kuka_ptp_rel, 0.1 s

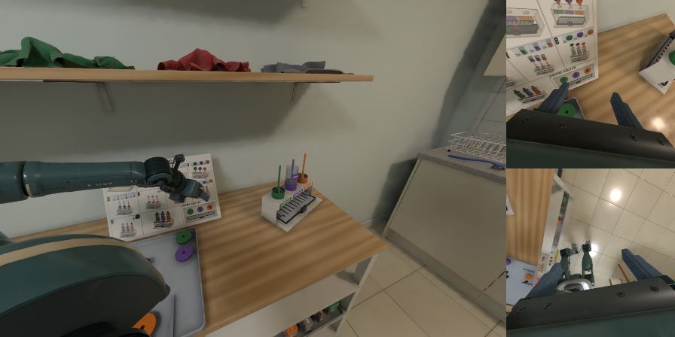R joints 155 38 -125 82 -44 108 -144, 405 -255 497, 0 0 -100, 0 -100 0, 110. L joints 50 107 -62 121 -115 48 50, 404 508 187, 58 20 -79, 33 -94 0, 77. Torso joints 415. Base. Head 34 27. Camera 106 51 553, 74 50 -45, 56 -83 0

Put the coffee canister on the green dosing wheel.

L: PTP_REL {A1 -0.70, A2 4.31, A3 -3.23, A4 -0.43, A5 5.56, A6 -6.53, A7 -8.69}
L: GRIP(77.5)
SET_base({forward -0.3, left 0.1, turn_left 0.01})
